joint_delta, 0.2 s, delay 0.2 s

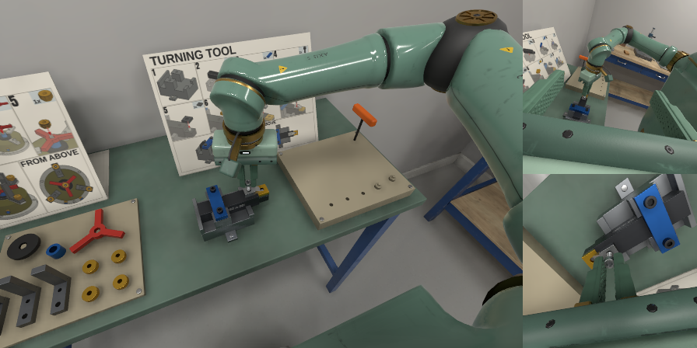R joints 99 32 -102 107 -119 96 -114, 438 -118 84, 0 0 -100, 34 94 0, 12. L joints 34 57 1 113 -65 86 -65, 393 228 355, 5 -100 -7, -99 -5 12, 110. Torso joints 362. Base. Head -21 50. Camera 129 -28 485, 60 -23 -76, -36 -93 0

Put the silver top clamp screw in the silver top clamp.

R491499496499493492505489 B500500500
